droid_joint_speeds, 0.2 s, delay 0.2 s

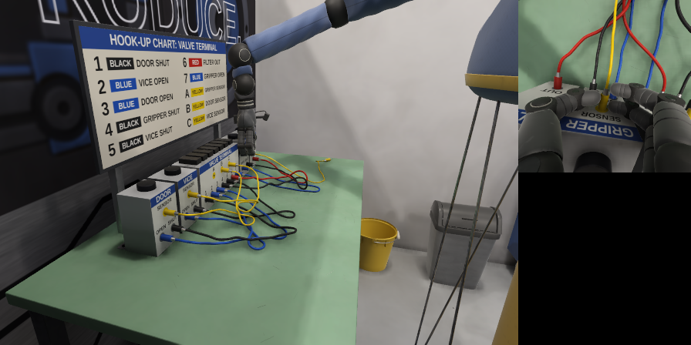R joints 75 65 -98 89 -72 -4 36, 668 -591 941, -8 1 -100, 22 98 -1, 12, tips 0 -18 158, 15 17 159, -15 17 160. Torso joints 938. Base. Camera 673 595 1287, -3 -94 -33, -100 3 0

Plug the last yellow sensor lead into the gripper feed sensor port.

[0.00, 0.00, 0.00, 0.00, 0.00, 0.00, 0.00, 0.77, 0.000, -0.009, 0.002, 0.000, 0.000, 0.000, 0.000, 0.005, 0.000, 0.000, 0.000, 0.000, 0.00]
